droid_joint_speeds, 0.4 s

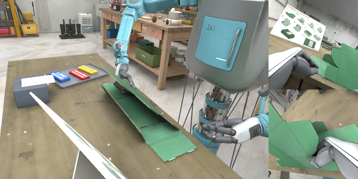R joints 81 42 -120 86 159 -20 32, 465 -95 38, -26 94 -24, 65 -2 -76, 0, tips 17 38 124, 20 49 123, 6 50 125. L joints -25 22 9 116 75 -26 20, 391 240 53, 42 -82 -38, -89 -46 0, 0, tips 14 -40 124, 22 -48 125, 4 -49 125. Torso joints 369. Base. Camera 816 515 404, -45 -76 -46, -87 48 6

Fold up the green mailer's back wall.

[-0.37, 0.32, 0.42, 0.49, -0.72, 0.63, -0.14, 1.00, 0.000, 0.000, 0.000, 0.000, 0.003, 0.001, 0.000, 0.000, 0.000, 0.00, 0.00, 0.00, -0.01, 0.01, 0.01, -0.02, 1.00, 0.000, 0.000, 0.000, 0.000, 0.000, 0.000, 0.000, 0.000, 0.000, 0.003, 0.000, 0.000, 0.000]
